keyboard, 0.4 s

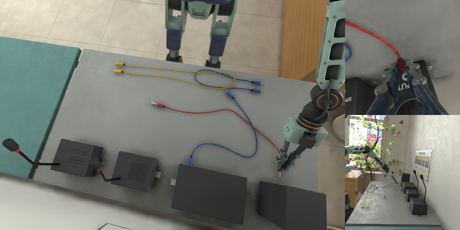R 364 708 10, -13 75 -64, 98 0 -21, 14. Base. Camera 761, -6 96 28, 100 6 0

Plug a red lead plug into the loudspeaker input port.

> a9 r2 s19 x14
